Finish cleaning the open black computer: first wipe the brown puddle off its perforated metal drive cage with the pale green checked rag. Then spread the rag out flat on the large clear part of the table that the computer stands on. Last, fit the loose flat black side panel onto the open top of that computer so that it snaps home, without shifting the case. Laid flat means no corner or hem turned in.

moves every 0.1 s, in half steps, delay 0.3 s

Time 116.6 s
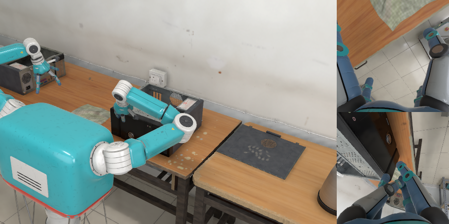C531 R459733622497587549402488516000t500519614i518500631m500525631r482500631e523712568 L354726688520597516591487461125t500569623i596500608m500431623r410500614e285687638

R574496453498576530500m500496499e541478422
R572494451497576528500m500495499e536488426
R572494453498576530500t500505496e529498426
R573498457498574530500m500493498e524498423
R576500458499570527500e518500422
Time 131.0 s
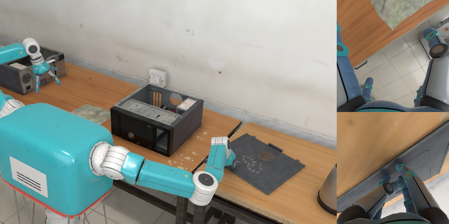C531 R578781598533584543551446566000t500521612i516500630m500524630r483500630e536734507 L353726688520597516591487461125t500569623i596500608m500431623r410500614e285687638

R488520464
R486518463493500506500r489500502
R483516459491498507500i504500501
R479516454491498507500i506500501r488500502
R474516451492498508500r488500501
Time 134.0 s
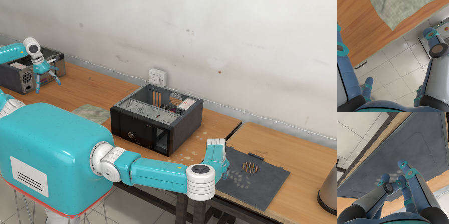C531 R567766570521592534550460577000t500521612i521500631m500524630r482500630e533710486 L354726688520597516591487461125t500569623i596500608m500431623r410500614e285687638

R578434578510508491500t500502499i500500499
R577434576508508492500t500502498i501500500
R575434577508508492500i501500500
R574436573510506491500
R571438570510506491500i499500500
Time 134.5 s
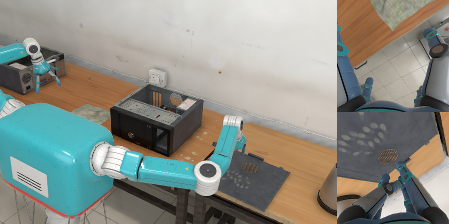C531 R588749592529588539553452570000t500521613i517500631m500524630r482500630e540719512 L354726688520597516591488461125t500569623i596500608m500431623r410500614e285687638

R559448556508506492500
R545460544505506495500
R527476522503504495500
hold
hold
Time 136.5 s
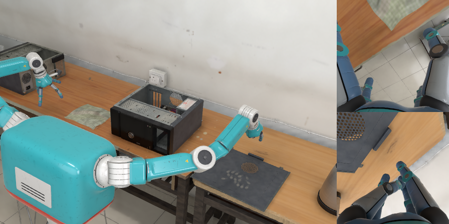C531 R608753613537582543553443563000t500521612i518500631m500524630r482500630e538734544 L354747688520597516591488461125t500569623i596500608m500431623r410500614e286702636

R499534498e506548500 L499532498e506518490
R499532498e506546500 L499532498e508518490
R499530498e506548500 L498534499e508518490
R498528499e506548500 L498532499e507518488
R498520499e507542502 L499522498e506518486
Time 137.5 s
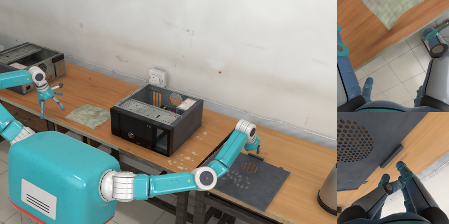C531 R608769613537582543553443563000t500521612i518500631m500524630r482500630e541756544 L354763688520597516591488461125t500569623i596500608m500431623r410500614e289710631

hold
R507504509501498498500
R517512518503494497500
R527520530505490496500
R533524537507490494500
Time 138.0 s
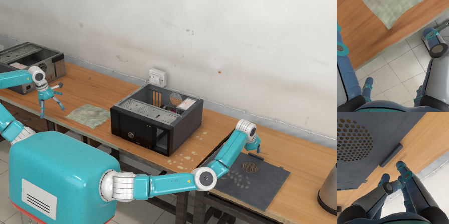C531 R608769613537582544553442562000t500521612i518500631m500524630r482500630e541756545 L354763688520597516591488461125t500569623i596500608m500431623r410500614e289710631

R525530530505492495500
R515532517503496497500
R508526506
R503520503
hold
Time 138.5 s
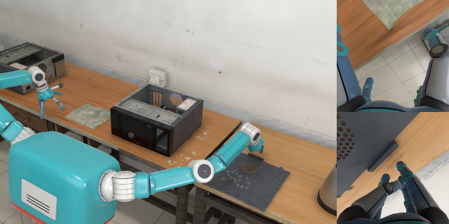C531 R615776621536578550546438564000t500521612i518500631m500524630r482500630e538753554 L354763688520597516591488461125t500569623i596500608m500431623r410500614e289710631

R499500498
hold
hold
hold
R499498498
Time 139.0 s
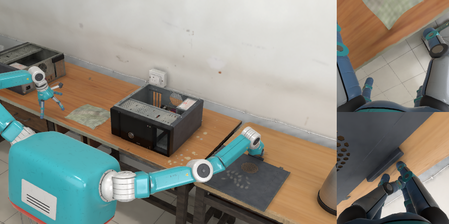C531 R616780622537578551546437563000t500521612i518500631m500524630r482500630e538754555 L354763688520597516591488461125t500569623i596500608m500431623r410500614e289710631

R499500498
R500504500
R500506500
R499506498500498500500
R498504499
R498506499i502500500
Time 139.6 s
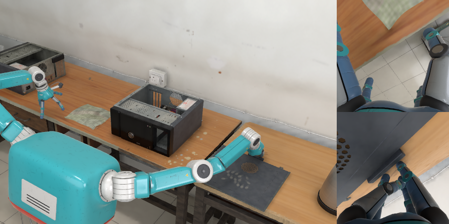C531 R616781622537578551546437563000t500521612i518500631m500524630r482500630e538755555 L354763688520597516591488461125t500569623i596500608m500431623r410500614e289710631

R499496498i502500500
Ri502500500
hold
hold
hold
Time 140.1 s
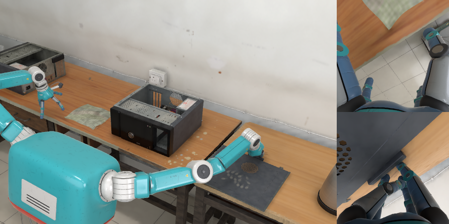C531 R616782622536578551545437564000t500521612i518500630m500524630r482500630e538755555 L354763688520597516591488461125t500569623i596500608m500431623r410500614e289710631

Ri499500500
R498496499
R496496495
R492496488498500501500
R486496481497500503500
R479496477497500503500
R475498470495498504500
R474498466493498506500
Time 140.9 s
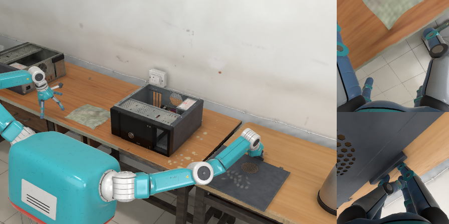C531 R615781621536579550545438564000t500521612i518500631m500524630r482500630e539757551 L354763688520597516591488461125t500569623i596500608m500431623r410500614e289710631

R474498466493498506500
R474498466493498506500i501500500
R474498468493498504500
R474498468493498504500
R472498466493496506500
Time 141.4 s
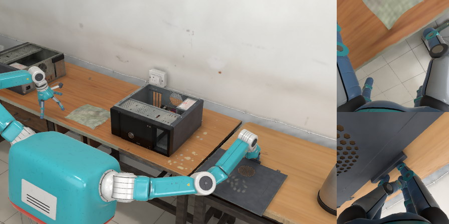C531 R608781613532582547547443568000t500521612i517500630m500524630r482500630e541763541 L354763688520597516591488461125t500569623i596500608m500431623r410500614e289710631

R472498466493496506500
R474498468493498506500
R477498471493498504500
R481498476495498504500
R488498485497498503500i499500500
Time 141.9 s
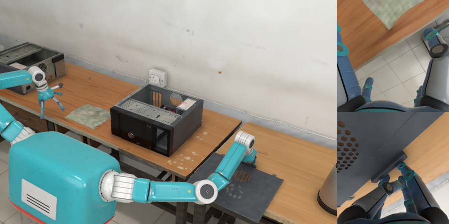C531 R601781605528586543547449572000t500521612i518500630m500524630r482500630e542766533 L354763688520597516591488461125t500569623i596500608m500431623r410500614e289710631

hold
R499498496
Ri500500501
hold
R499492498
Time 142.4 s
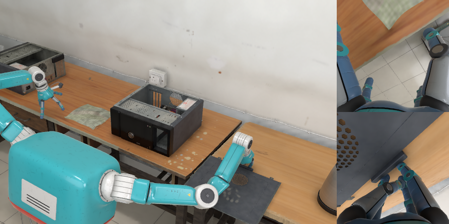C531 R598781600525588540547453574000t500521612i518500631m500524630r482500630e542766530 L354763688520597516591488461125t500569623i596500608m500431623r410500614e289710631

R500480500
R502468501499496498500
R503460503497488497500
R502466501491474496500
R500480500486458494500
R499490498483448490500
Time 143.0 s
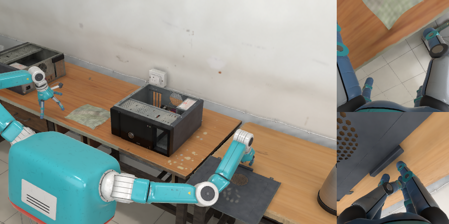C531 R599776601524588540543453577000t500521612i518500631m500524630r482500630e543762532 L354763688520597516591488461125t500569623i596500608m500431623r410500614e289710631

R499492496482444488500
R497492497482444488500
R497494497480444489500
R497496497481444491500
R499494496483444490500
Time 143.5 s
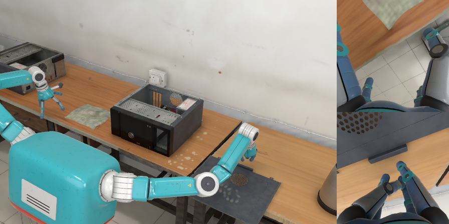C531 R598773600515593535498465594000t500521612i518500631m500524630r482500630e543755537 L354763688520597516591488461125t500569623i596500608m500431623r410500614e289710631

R499494496482444488500t500503498
R497494497480444489500t500502498
R497494497480444489500
R498492499482442488500
R497494497483448490500
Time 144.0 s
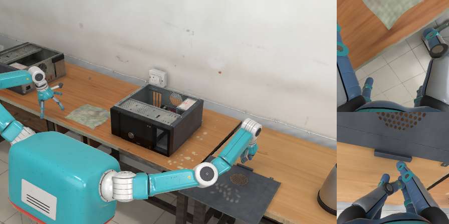C531 R598772599508597524446484583000t500521612i518500631m500524630r482500630e542748544 L354763688520597516591488461125t500569623i596500608m500431623r410500614e289710631

R497494497488460493500
R499496498493474496500
hold
Rt500503498
R499496498499500498500t500502498
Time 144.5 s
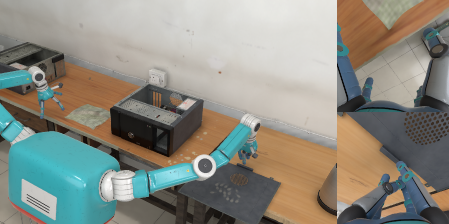C531 R597772599508599514416499554000t500521612i518500631m500524630r482500630e540744548 L354763688520597516591488461125t500569623i596500608m500431623r410500614e289710631

hold
hold
Rt500498502i503500500m500499500r497500501
Rt500478514i517500502m500512501r481500502
Rt500451520i551500495m500531499r449500495
Rt500427513i565500484m500544494r435500484
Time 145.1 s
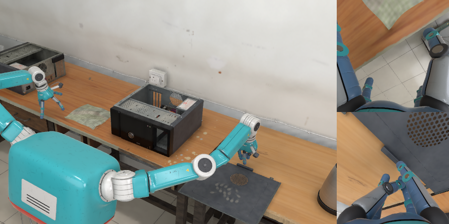C531 R597771599509599513416500554000t500520612i518500631m500524630r482500630e540744548 L354763688520597516591488461125t500569623i596500608m500431623r410500614e289710631

Rt500428498i557500479m500540491r443500479
Ri537500481m500525492
hold
Ri508500494
Ri504500496m500501500r496500497
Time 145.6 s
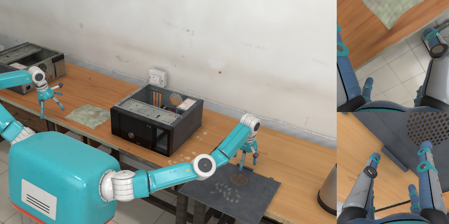C531 R597772599509599513416500554113t500440629i580500620m500566626r416500618e540744548 L354763688520597516591488461125t500569623i596500608m500431623r410500614e289710631

R498498501t500501499i504500496m500498500r496500497
R498500501499500502500m500498501
R500502500t500502500m500497501
R500502500496500501500t500505502i503500498m500492503
R499504498496500501500t500505500i504500497m500495500r499500499
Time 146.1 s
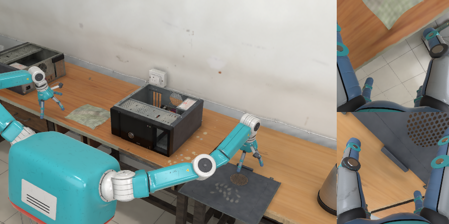C531 R597772599509599513416500554126t500428624i592500612m500572623r406500610e540744549 L354763688520597516591488461125t500569623i596500608m500431623r410500614e289710631

R500504500497500503500
R500506500497500503500m500499499
R500504500496500501500t500502499m500497499
R500504500496500501500t500503500
R500504500497500503500t500504500m500496500
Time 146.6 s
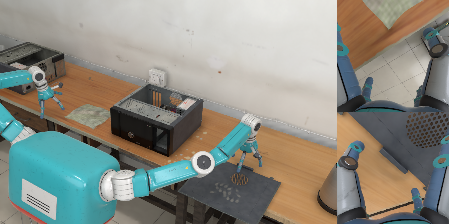C531 R597774599506599510416500554118t500434624i595500610m500566624r404500609e539742552 L354763688520597516591488461125t500569623i596500608m500431623r410500614e289710631

R500504500497500503500t500504500m500496500
R500502500
R499502498498500501500t500502500
Rm500496500
Rt500505501i499500501m500490501r504500503
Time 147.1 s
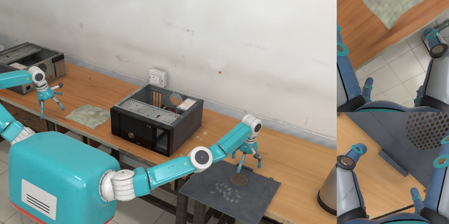C531 R597776599504600507416500554108t500439623i595500610m500560623r404500608e537740557 L354763688520597516591488461125t500569623i596500608m500431623r410500614e289710631

Rt500499500i501500499m500499500r500500499
Rt500500499m500503500r499500499
Rt500499499
Ri502500498r499500500
hold
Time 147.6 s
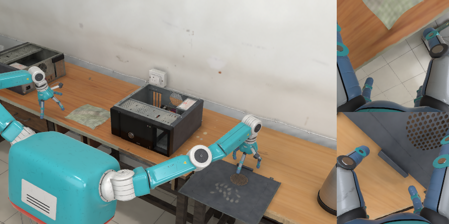C531 R597776599504600506416500554100t500442624i595500610m500555624r406500610e537740557 L354763688520597516591488461125t500569623i596500608m500431623r410500614e289710631

hold
R499502498m500500499
R500510500498500501500t500501500m500499499
R501516502t500505501i501500499m500495501
R499518504497500503500t500501500i502500498m500499500
